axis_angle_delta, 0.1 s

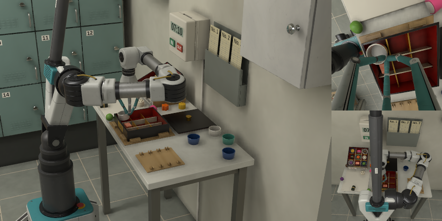R 376 -22 69, -1 2 -100, 66 -75 -3, 0, tips 0 -8 199, 3 1 198, -2 2 198. Base. Camera -356 -1931 1047, 40 81 -43, 90 -44 0

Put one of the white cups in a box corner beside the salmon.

position: 0.0 0.0 -2.4; rotation: 1.00 0.06 0.03 0.5; gripper: 0.9; thumb: 0.0 1.9 -0.8; index: -0.8 -1.3 -0.6; middle: 0.5 -1.3 -0.4
base: 0.0 0.0 0.0
